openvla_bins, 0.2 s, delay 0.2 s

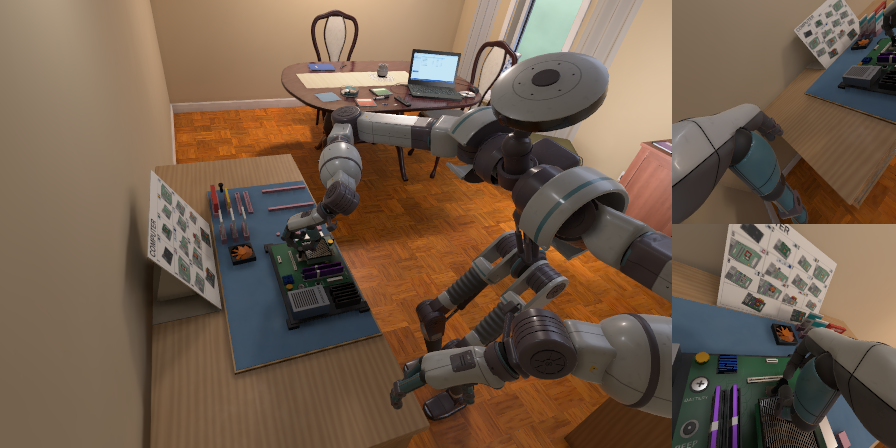R -119 82 1260, -9 78 62, -96 -22 14, 3, tips 23 41 133, 27 74 135, 8 54 87. L 193 340 744, -8 78 62, 100 7 4, 119, tips 22 14 152, 30 -130 154, 6 -130 154. Base. Camera 949, 9 -77 -63

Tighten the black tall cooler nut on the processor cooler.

129 128 128 126 145 142 0 128 130 127 128 127 128 128 128 128 128 128 128 128 128 128 255 128 128 128 128 128 128 128 128 128 128 128 128
